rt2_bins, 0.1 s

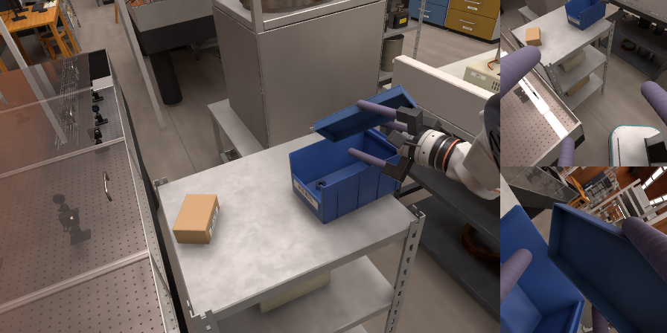R 430 -746 209, 88 -47 -7, 17 17 97, 105. L 425 49 402, 8 -85 -51, -98 -17 14, 116. Camera 358 -75 642, 38 -69 -62, -91 -39 -13

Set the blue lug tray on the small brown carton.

0 131 130 133 140 133 129 53 128 128 128 128 128 128 0
